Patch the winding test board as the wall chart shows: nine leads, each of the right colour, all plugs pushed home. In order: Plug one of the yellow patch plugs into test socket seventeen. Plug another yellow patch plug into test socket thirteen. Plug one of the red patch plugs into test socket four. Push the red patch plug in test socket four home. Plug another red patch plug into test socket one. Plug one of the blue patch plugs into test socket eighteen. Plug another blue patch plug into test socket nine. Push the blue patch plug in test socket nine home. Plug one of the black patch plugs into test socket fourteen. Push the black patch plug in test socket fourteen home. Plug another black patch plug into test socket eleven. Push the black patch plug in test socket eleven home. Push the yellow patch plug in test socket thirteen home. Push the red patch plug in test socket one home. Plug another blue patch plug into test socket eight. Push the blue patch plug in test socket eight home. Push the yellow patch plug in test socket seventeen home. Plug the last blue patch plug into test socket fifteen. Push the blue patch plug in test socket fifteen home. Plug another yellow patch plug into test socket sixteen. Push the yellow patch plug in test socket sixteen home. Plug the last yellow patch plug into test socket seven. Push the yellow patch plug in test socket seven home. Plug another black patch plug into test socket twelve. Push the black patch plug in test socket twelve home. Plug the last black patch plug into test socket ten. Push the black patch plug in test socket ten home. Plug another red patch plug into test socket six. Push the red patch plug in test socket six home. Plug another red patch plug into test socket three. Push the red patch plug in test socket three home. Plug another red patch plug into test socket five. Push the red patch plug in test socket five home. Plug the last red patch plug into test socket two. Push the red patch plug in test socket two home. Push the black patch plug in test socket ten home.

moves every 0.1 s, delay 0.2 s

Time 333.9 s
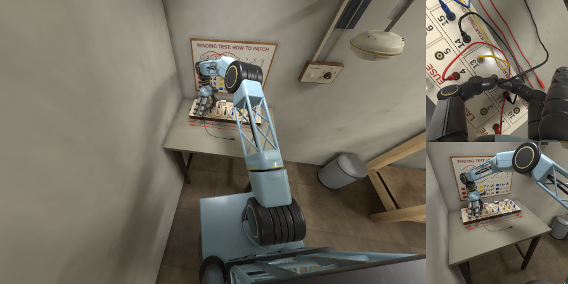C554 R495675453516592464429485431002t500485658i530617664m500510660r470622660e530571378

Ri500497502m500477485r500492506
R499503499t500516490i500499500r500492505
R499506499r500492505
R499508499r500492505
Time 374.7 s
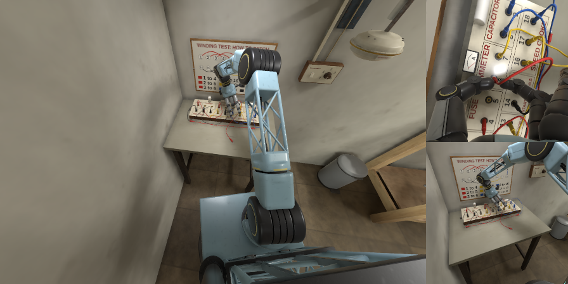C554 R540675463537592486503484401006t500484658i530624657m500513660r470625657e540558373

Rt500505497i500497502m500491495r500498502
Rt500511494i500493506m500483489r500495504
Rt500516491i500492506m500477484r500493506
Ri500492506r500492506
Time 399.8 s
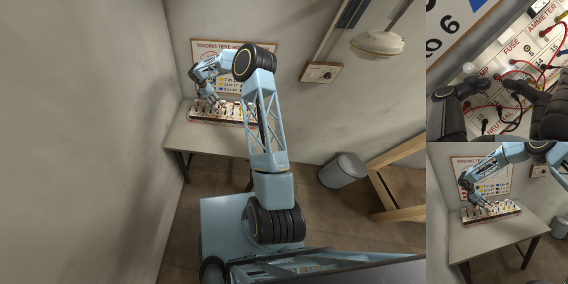C554 R496667470525593526555508417021t500477657i530624657m500521660r470625656e537551368

R483445509503508516500
R480444506500508517500
R480460497497514514500
R482486485494523509500
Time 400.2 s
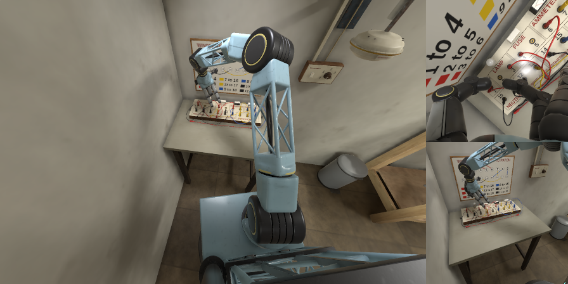C554 R489646473509595528542522412020t500477657i530624657m500521660r470625657e543542362

R482503479493532507500
R483506477493539508500
R484505477494541509500e489500499
R485506477495541509500
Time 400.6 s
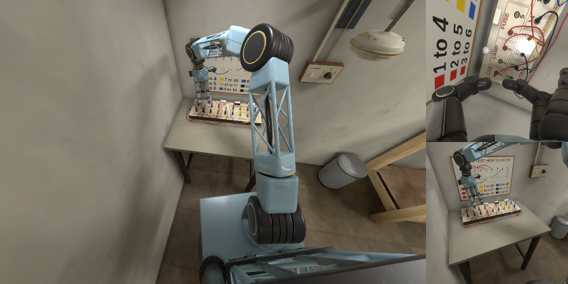C554 R481643465507598517496517402020t500477657i530624657m500520660r470625657e538541361

R485506477496542510500
R484505477498542510500
R485505478500542510500
R485505478502541510500
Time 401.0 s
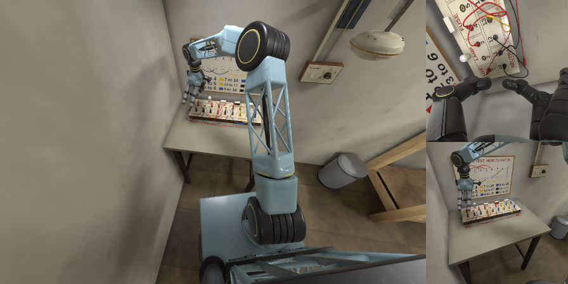C554 R474646455501600509436507424020t500477657i530624657m500520660r470625657e534537357

R487505479503539510500
R487506479504538509500
R487514481505536507500
R487532482506533506500
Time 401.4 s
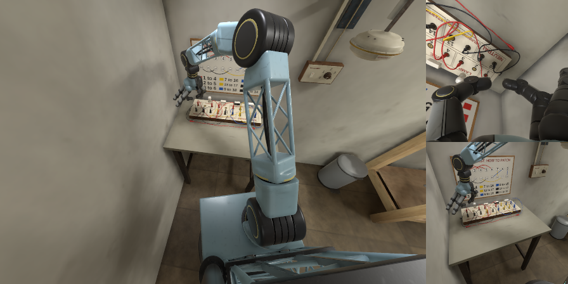C554 R467649445494598517402497482020t500477657i530624657m500520660r470625657e529529348

R490547486505527505500
R495552492503516503500
R499547497
R501536499500501500500
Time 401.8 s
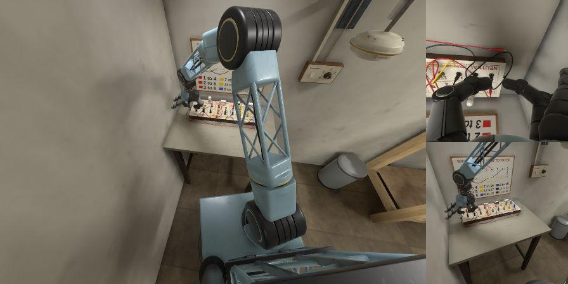C554 R464666440495597525401492514020t500477657i530624657m500520660r470625657e518529345

R500522499
R500509499
hold
hold
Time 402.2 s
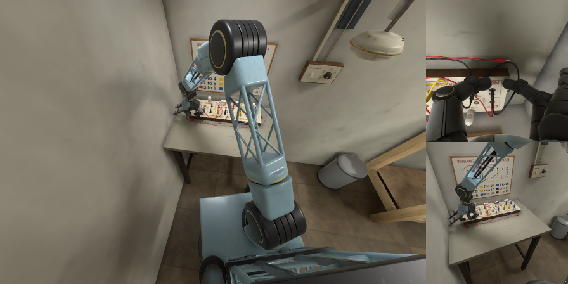C554 R464676440496597524402492515020t500477657i530624657m500520660r470625657e515534349

hold
R501509501
R502519501
R503526500
R503526499
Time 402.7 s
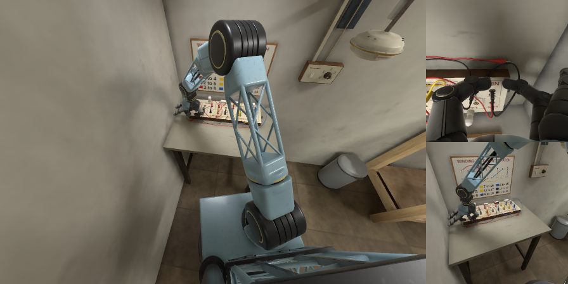C554 R464680440495597525401492515020t500477657i530624657m500520660r470625657e514535350

R501521500
R500517499
R500512496
R499508491t500500501
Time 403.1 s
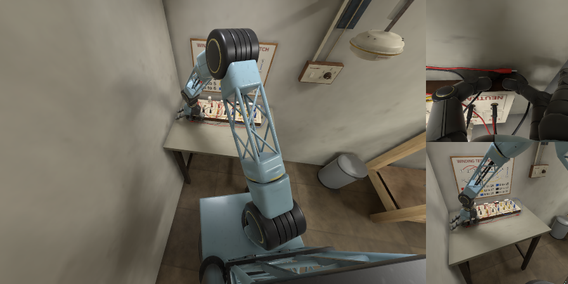C554 R465690440496597525401492515020t500477657i530624657m500520660r470625657e512540354

R498504484
R496503477500499500500
R496503473t500498502
R496503473
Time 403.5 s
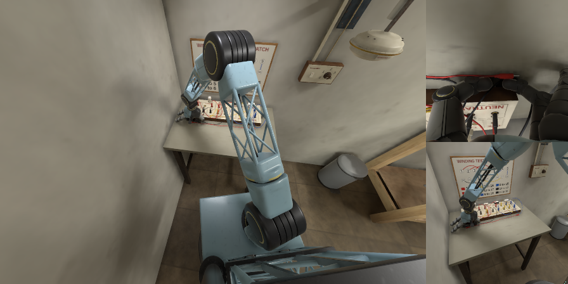C554 R464691436495597525401492515018t500479657i530624657m500520660r470625657e510538351

R496503476t500497502
R496502480
R498497489m500502501
R499491498t500497502
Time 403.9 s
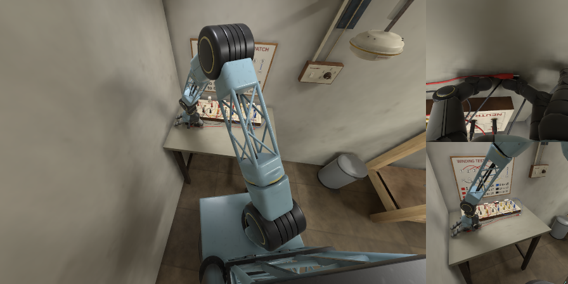C554 R463691425495597525401492514017t500478657i530624657m500519659r470625657e507534346

R500483503t500499501
R500478505t500501500m500504501
R501480505m500503501
R501485504t500501499m500501500
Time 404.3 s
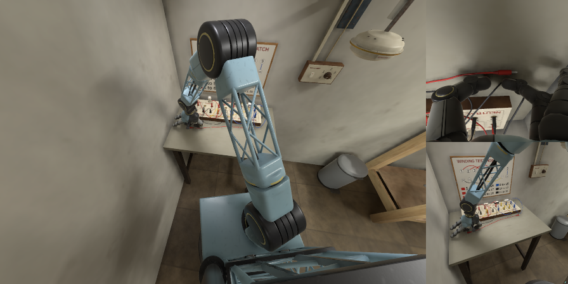C554 R463686425495597525401491514021t500476659i530624657m500520660r470625657e510531344

R500492502m500499500
R500497501
hold
hold
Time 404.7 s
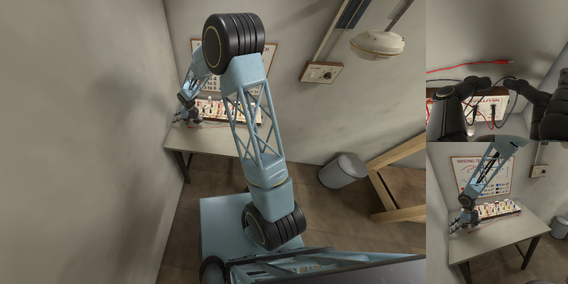C554 R463681426495597525401492514021t500477658i530624657m500522660r470625657e512529343

hold
hold
hold
hold
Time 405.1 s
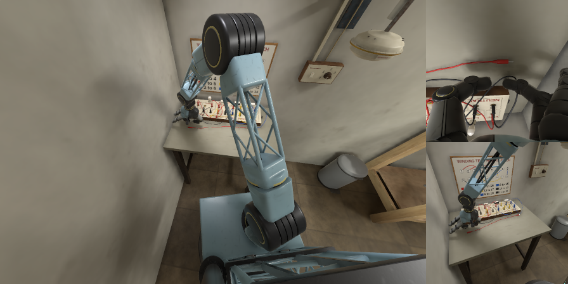C554 R463681426495597525401492514021t500477658i530624657m500521660r470625657e512529343

hold
hold
hold
hold
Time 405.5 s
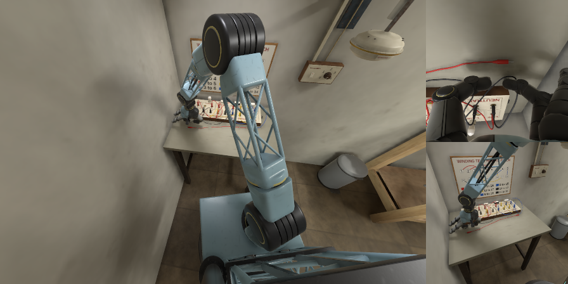C554 R463681426495597525401492514021t500477658i530624657m500521660r470625657e512529343

hold
hold
hold
hold
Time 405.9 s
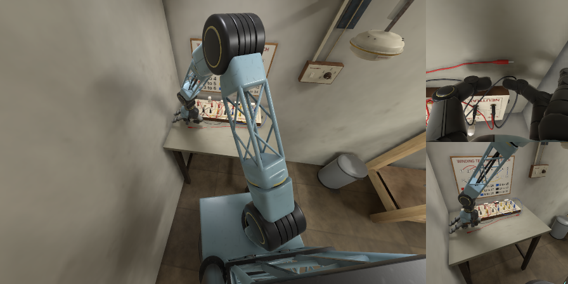C554 R463681426495597525401492514021t500477658i530624657m500521660r470625657e512529343

hold
hold
hold
hold
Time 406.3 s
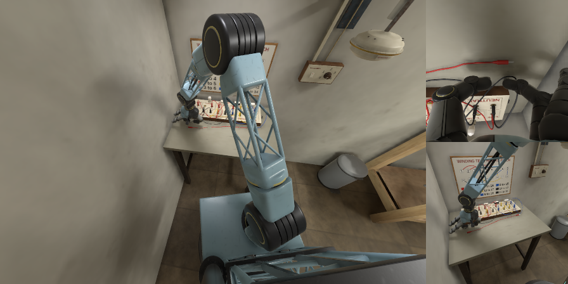C554 R463681426495597525401492514021t500477658i530624657m500521660r470625657e512529343

hold
hold
hold
hold
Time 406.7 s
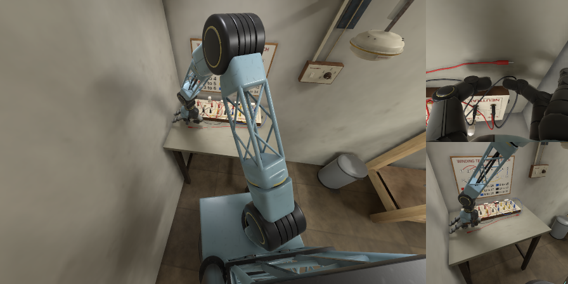C554 R463681426495597525401492514021t500477658i530624657m500521660r470625657e512529343

hold
hold
hold
hold
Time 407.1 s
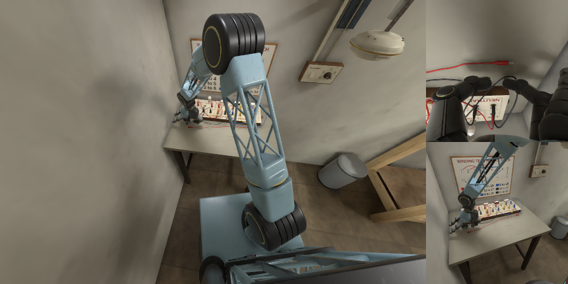C554 R463681426495597525401492514021t500477658i530624657m500521660r470625657e512529343

hold
hold
hold
hold
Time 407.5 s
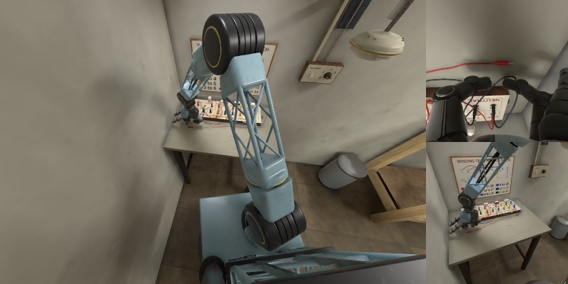C554 R463681426495597525401492514021t500477658i530624657m500521660r470625657e512529343

hold
hold
R500499499499495500500
R499498499498488500500
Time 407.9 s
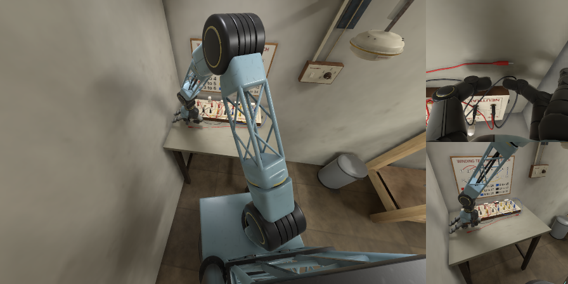C554 R463681426495597525401492514021t500477658i530624657m500521660r470625657e512529343

R499496499497480500500
R498495497496473499500
R498494497495468499500
R498494497494465499500
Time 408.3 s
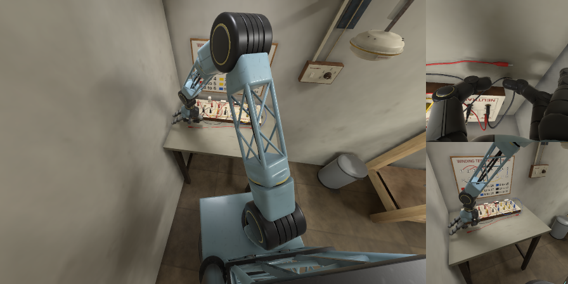C554 R462680425491598520401492492021t500477658i530624657m500521660r470625657e522530348

R498494498494461498500
R497493497494458497500
R496493496494458495500
R496493497495458495500
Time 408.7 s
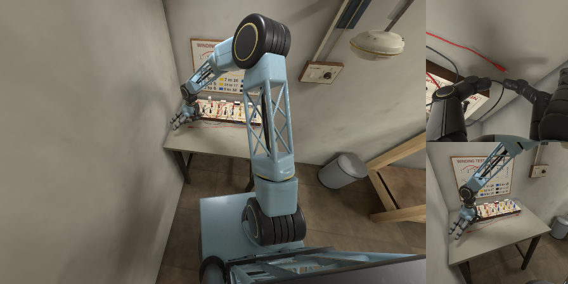C554 R461677423487599506420493441021t500477658i530624657m500521660r470625657e536537357

R496495497496462495500
R498498497498469495500
R498502497499477496500
R498505499499485497500
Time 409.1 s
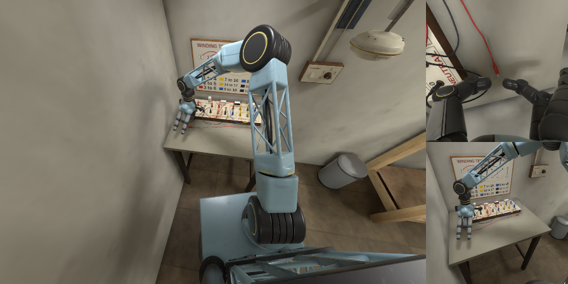C554 R460674422495600494466492406021t500477658i530624657m500521660r470625657e539544363

R500505500499492498500
hold
hold
hold
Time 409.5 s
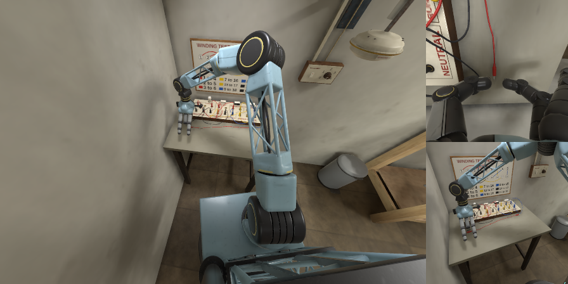C554 R459676421500600492486492401021t500477658i530624657m500521660r470625657e538547365

R499511500m500499500
R499522500500499500500m500498499
R499531501t500502499i500498502m500495498r500498501
R499533501t500499500i500501500m500499500r500500499
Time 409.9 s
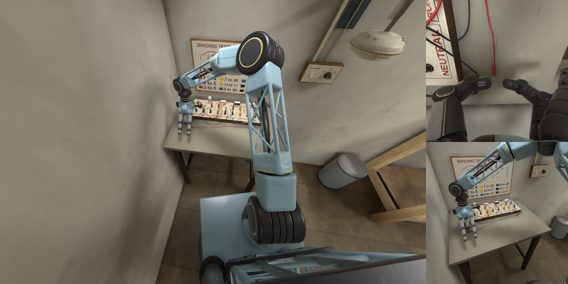C554 R459681421500600492486492401020t500477658i530624657m500520660r470625657e536549367

R499528500501499501500t500502499i500499501m500497499r500499501
R499521500t500501501i500501499m500501501r500502499
R501511500t500501500i500499500m500498500
Rt500501501i500499500m500496499r500496503
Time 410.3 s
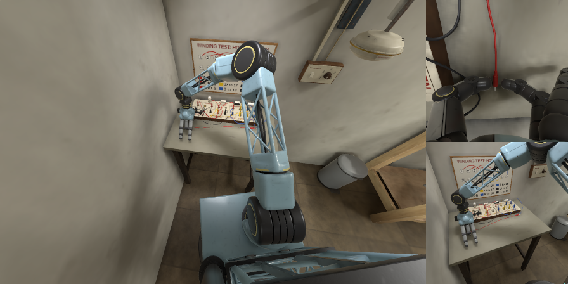C554 R458692422499600493487493401015t500479656i530622659m500517659r470624657e535555371

Rt500499503i500505496m500501501r500499500
Ri500503497r500502498
Rt500497504i500506495m500502502r500505495
Rt500501503m500497501
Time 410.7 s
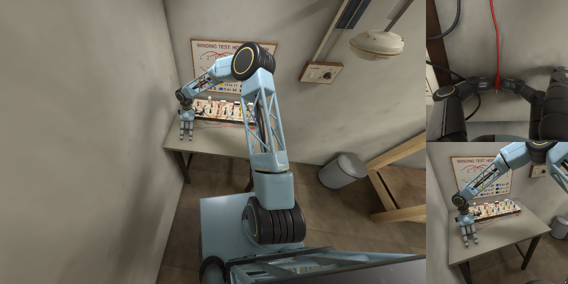C554 R458692422499600494487494401012t500480655i530621661m500516659r470619662e534555371

R501506497t500502503
Rt500503503m500496501
Rt500503502m500496500
Rm500496501
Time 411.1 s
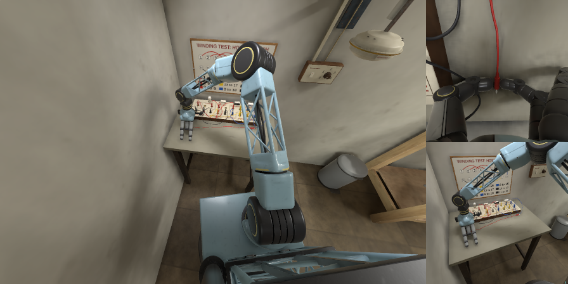C554 R458692422499600494487494401008t500482656i530624658m500514659r470619662e534555371

Rt500500501m500496498r500505496
Rt500505498i500497503m500488493r500502498
R500506498t500510495i500493506m500481488r500498502
R500499497t500511495i500491508m500481488r500493505
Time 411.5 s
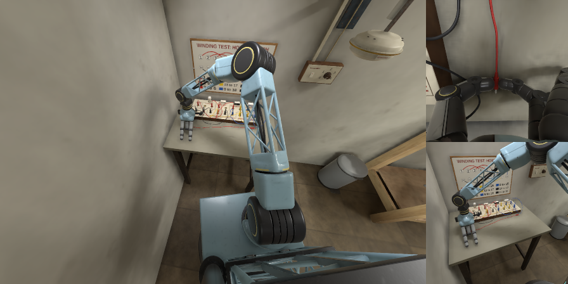C554 R458692422499600493487493401006t500483656i530624657m500512659r470620661e534555371

R500488495t500512495i500492506m500480488r500493505
R496483483t500512495i500491506m500481489r500493505
R489485464i500494504r500492505
R483492447t500513493m500480487r500492505
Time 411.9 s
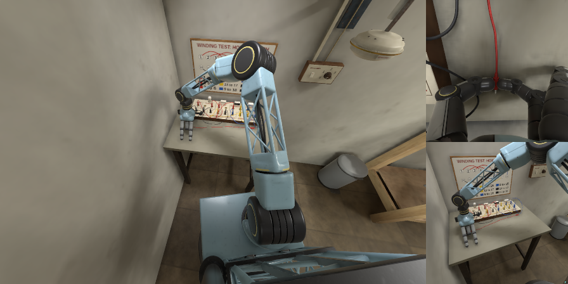C554 R458689420499600493487493401003t500484656i530613667m500510659r470613667e535551368

R481494438
R481495435i500503498r500494504
R480496434
R479496434
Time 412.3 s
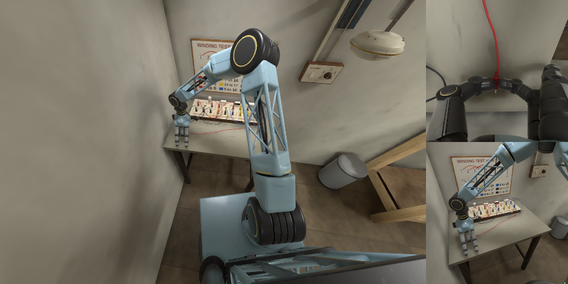C554 R450685394499600493487493401002t500485656i530604673m500510659r470604672e529540359

R480495434m500479487r500499500
R480495434r500501499
R480496434
R480496434r500498501
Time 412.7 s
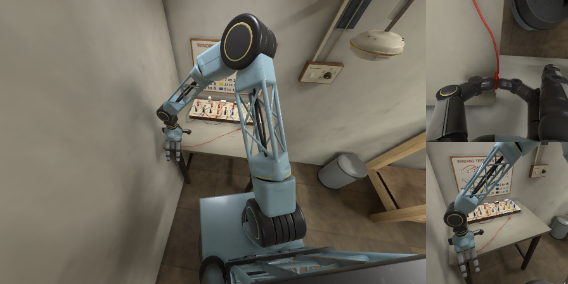C554 R442684368499600493487493401002t500485656i530604673m500510659r470601674e520531348

R480496435
R485495445499503499500
R491495461497508498500
R503495497495516496500
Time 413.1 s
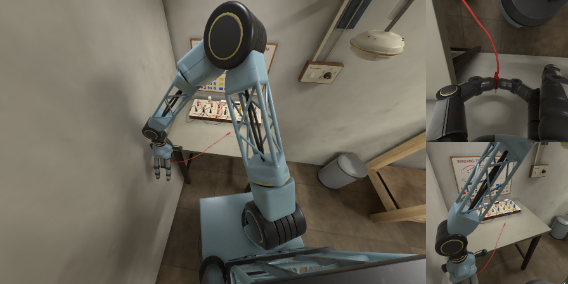C554 R434682340500600493486493401002t500485657i530604673m500510660r470600675e510525337

R518496539492524494500
R527496565490528495500
R529496571489530496500
R529495570489530496500
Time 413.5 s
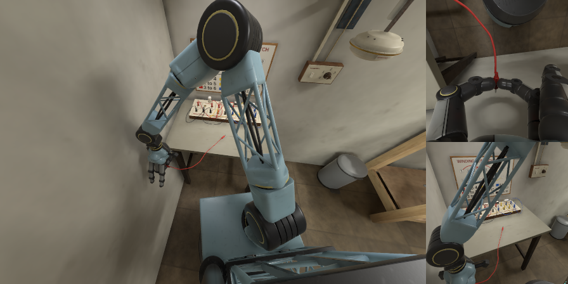C554 R439680348503599483454486412002t500485657i530604673m500510660r470599675e516528342

R529495569488529497500
R530496570488529499500
R530496570489529501500
R529496569490529502500
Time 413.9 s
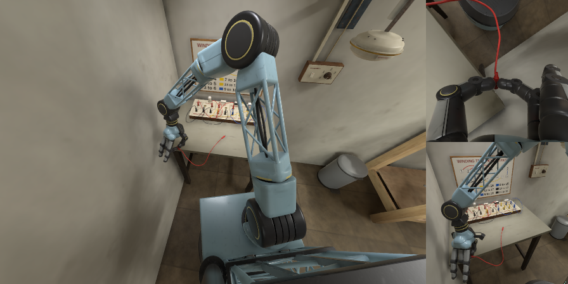C554 R449677374497595468424477439002t500485657i530604673m500510660r470599675e530536356

R530496569490529503500
R530496569490528504500
R530496569491528505500
R525504562493523504500
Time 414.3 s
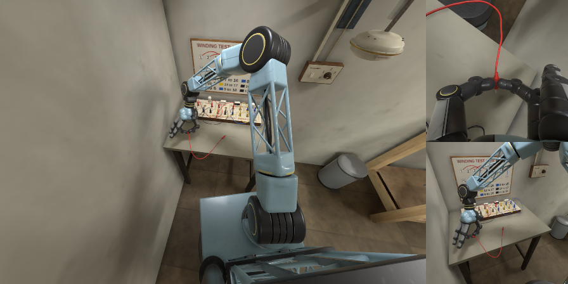C554 R463675407475587458406467486002t500485657i530604673m500510660r470599675e544548366

R519515551495516501500
R510522536497509498500
R505522522500503497500
R501515511501500497500
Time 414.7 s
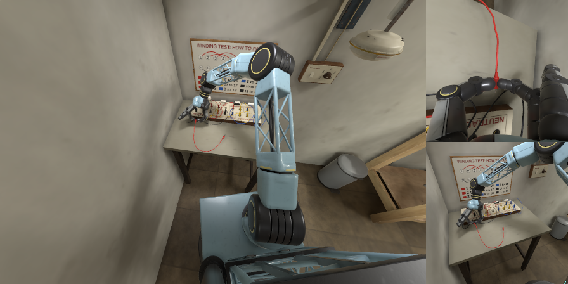C554 R471679428463583459407465513002t500485657i530604673m500510660r470599675e550561375

Rt500514492m500478485r500499500
hold
hold
R500500500m500477485r500497501
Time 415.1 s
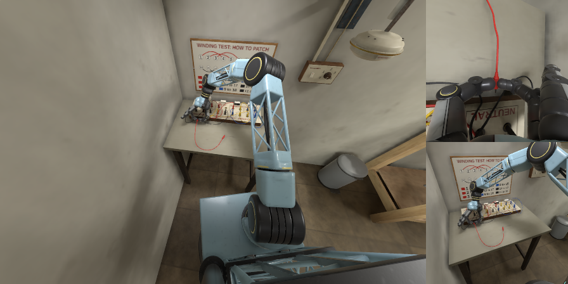C554 R471684432465584459406468514002t500485657i530604673m500510660r470598675e548565376

hold
hold
hold
Rt500514492i500505496r500513493
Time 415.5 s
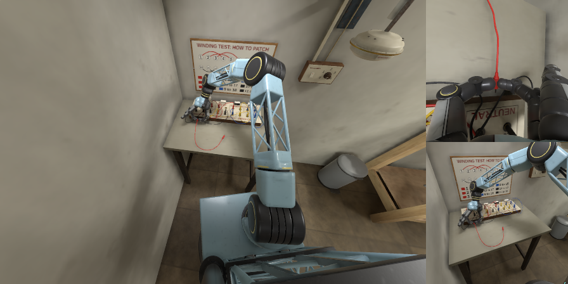C554 R471684432465584459406468514002t500485657i530604673m500510660r470596676e548564376

Rr500514492
Rr500514492
Rr500513491
Rr500513491
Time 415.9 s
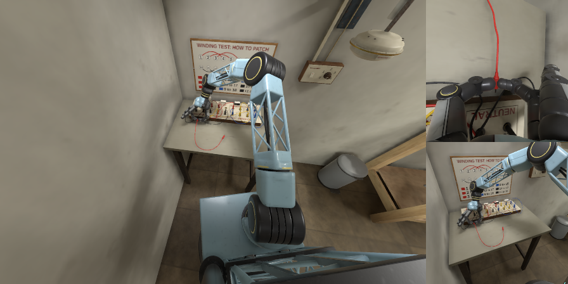C554 R471684432465584459406468514002t500485657i530604673m500510660r470610668e548564376

Ri500506496r500512491
Rr500509493
Rr500506495
hold
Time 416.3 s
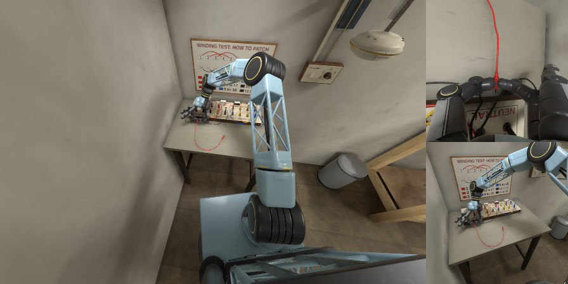C554 R471684432465584459406468514002t500485657i530605672m500510660r470623658e548564376

hold
R501500507
R502499513501501500500
R504496514502501501500
R505493510504501503500
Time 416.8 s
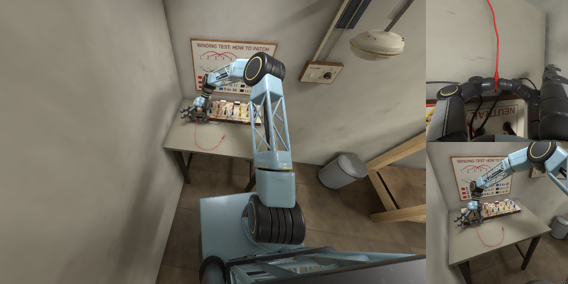C554 R472684435465585460406468514002t500485657i530605672m500510660r470626656e547566377

R505492509508503503500
R506493510510504502500
R505494508513505501500
R503496505514506500500i500505496r500501499
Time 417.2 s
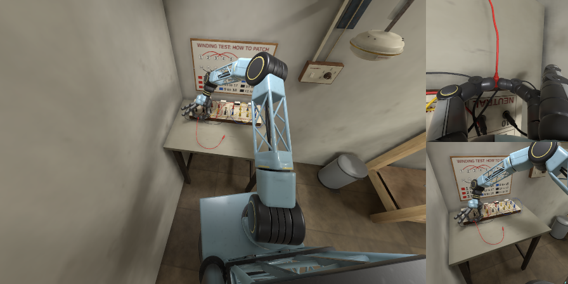C554 R473681438462586467408464514002t500484658i530605672m500510661r470626656e551561375

R502497503515506499500
R501498502514505499500
R501497501513505499500
R501497501511505499500i500506496
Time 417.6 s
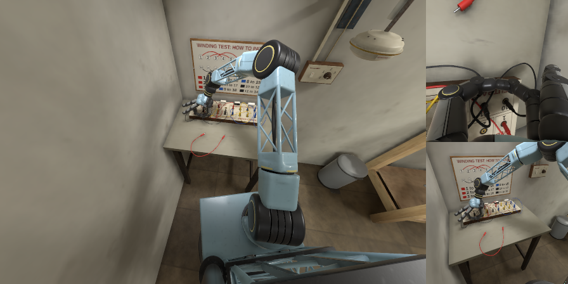C554 R474680441460591491409462514000t500488656i530605672m500505657r470627655e553549368

R500498500507503499500
hold
Ri500505496
Ri500505496
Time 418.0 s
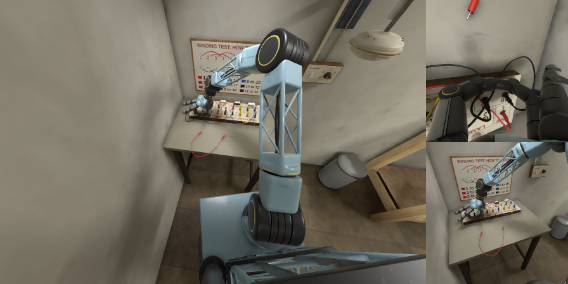C554 R474679442461592503409461514000t500488656i530607671m500505657r470627655e552544364

hold
hold
Ri500506496
hold
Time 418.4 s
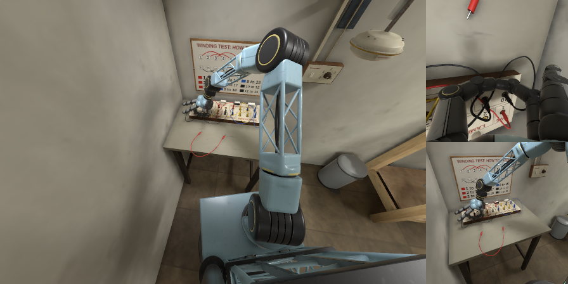C554 R474679441461592503409461514000t500488656i530606671m500505657r470627655e552544364

hold
Ri500505496
Ri500505496
Ri500505496
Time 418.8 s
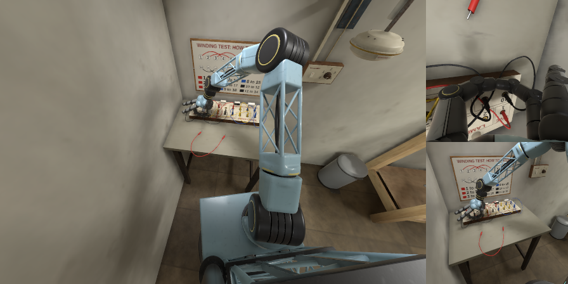C554 R474679441461592503409461514000t500488656i530611669m500505657r470627655e552544364

hold
hold
Ri500505496
Ri500505496
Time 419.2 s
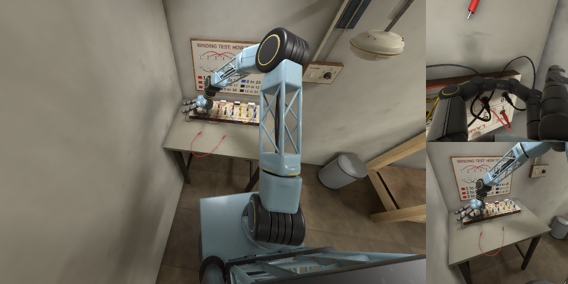C554 R474679441461592503409461514000t500488656i530611668m500505657r470627655e552544364

hold
hold
hold
hold
